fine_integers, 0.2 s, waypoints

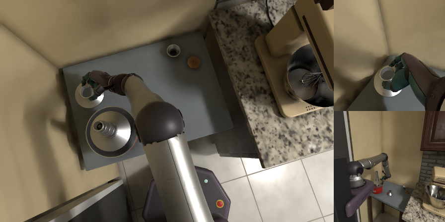R 708 74 883, 0 71 -71, 100 1 0, 30, tips 15 16 124, 14 77 125, 6 44 63, -10 41 56, -22 41 51. Base. Camera 345 -60 1803, 15 -9 -98, -52 -85 0
70769,7372,88281,-17538,-17652,-7315,2996,1463,1582,12413,1434,7709,12532,623,4446,6334,-955,4148,5621,-2156,4097,5126,0,0,0

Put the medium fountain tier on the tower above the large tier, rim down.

69632,4078,90446,-18870,-16594,-7834,1451,1581,3218,12129,1625,6025,12259,623,4458,6335,-1056,4338,5541,-2122,4099,5124,-42,-33,-1
